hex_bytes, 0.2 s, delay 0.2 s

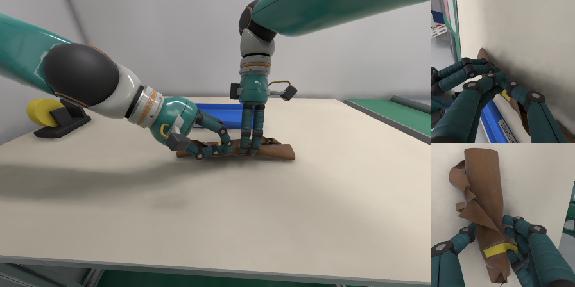R 73 190 267, -3 94 -33, -9 -33 -94, 40, tips 0 -50 145, 12 7 147, -12 9 147. L 15 179 249, 75 62 23, -59 78 -18, 0, tips 0 4 146, 12 -3 147, -12 -5 148. Base. Head 26 34. Camera 223, 0 56 83, 100 0 0

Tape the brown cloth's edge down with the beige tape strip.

800800800800800800CB980080080080080080080080080080480A8017FB7F980FFFF800800800800800800800800800800800800800800
